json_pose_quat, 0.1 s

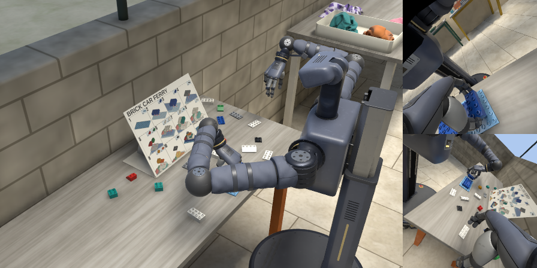R 357 -420 162, 0 0 -100, 18 98 0, 77, tips 15 1 125, 24 93 125, 6 93 125, -10 40 66, -21 39 60. L 351 141 55, 0 0 -100, 100 -9 0, 57, tips 16 -11 124, 24 -84 125, 6 -84 125, -10 -43 56, -22 -42 51. Base. Camera -128 1362 1177, 36 -74 -57, -90 -44 0
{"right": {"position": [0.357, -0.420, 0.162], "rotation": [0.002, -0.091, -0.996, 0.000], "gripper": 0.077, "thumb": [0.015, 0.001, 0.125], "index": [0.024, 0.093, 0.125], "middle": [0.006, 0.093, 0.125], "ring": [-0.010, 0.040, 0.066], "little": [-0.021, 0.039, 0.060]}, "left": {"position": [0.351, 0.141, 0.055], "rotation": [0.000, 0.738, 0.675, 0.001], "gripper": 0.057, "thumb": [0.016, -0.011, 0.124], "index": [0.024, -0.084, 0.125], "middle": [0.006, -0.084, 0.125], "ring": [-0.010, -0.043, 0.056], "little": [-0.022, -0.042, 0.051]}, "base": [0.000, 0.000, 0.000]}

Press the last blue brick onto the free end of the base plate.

{"right": {"ring": [-0.010, 0.040, 0.065], "little": [-0.021, 0.040, 0.060]}, "left": {"position": [0.352, 0.139, 0.044], "rotation": [0.000, 0.735, 0.678, 0.001], "gripper": 0.042, "thumb": [0.019, -0.052, 0.113], "index": [0.022, -0.061, 0.122], "middle": [0.006, -0.063, 0.120], "ring": [-0.011, -0.043, 0.055], "little": [-0.021, -0.041, 0.051]}}
